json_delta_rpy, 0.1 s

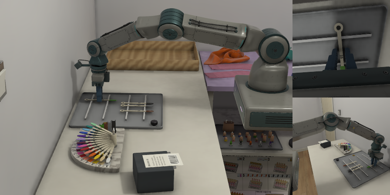R 735 -127 25, 0 -1 -100, 2 -100 1, 17. Base. Camera 434 1792 806, 5 -93 -37, -100 -5 0

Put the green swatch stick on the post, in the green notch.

{"arm": {"grip": 0.00}}
